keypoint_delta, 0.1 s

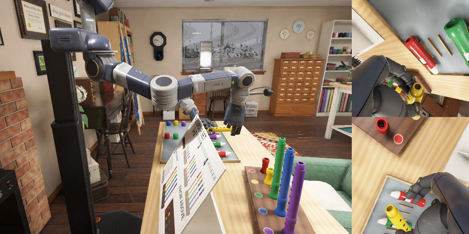R 260 304 889, 11 61 78, -21 78 -59, 53, tips 15 13 124, 23 80 125, 6 81 125, -10 40 66, -21 39 59. L 183 362 995, 94 26 -23, 34 -68 65, 17, tips 15 -30 124, 24 -63 125, 7 -61 125, -10 -43 56, -22 -42 51. Base. Camera 496, 0 29 96, 100 1 0

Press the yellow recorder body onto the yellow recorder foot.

R501503503498503497499496502t500503500i500498500m500498500r500500500l500500500 L500500500495510490505490510t502482495i498510497m499508497r500501500l500500500 B500500500
